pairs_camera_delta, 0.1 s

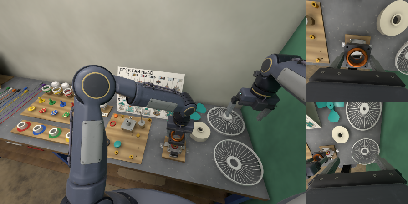R 371 54 548, 0 70 71, 98 14 -14, 110. L 118 165 653, 0 70 71, 98 15 -15, 76. Base. Camera 712, 0 -70 -71

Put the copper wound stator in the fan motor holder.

R: position x=+0 y=+0 z=+0 rotation rx=+0.1 ry=+0.0 rz=+0.0 | L: position x=+0 y=+2 z=+2 grip=-10 | base forward=+0 left=+0 turn_left=+0.0
